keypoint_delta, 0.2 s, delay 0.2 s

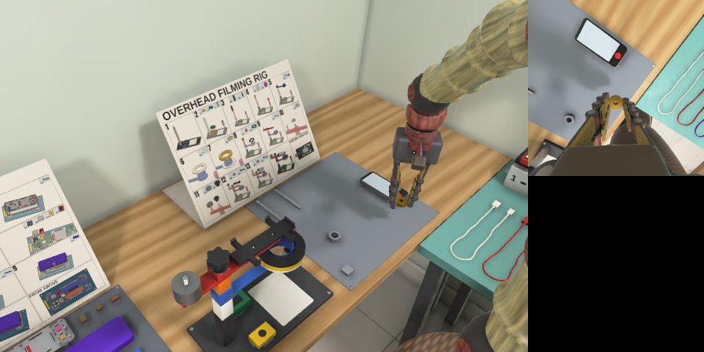R 325 700 763, 1 100 1, 98 0 -20, 26. Base. Camera 795, 0 64 77, 100 0 0

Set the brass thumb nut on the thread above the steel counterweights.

R435434450509499480490499514 B500500500
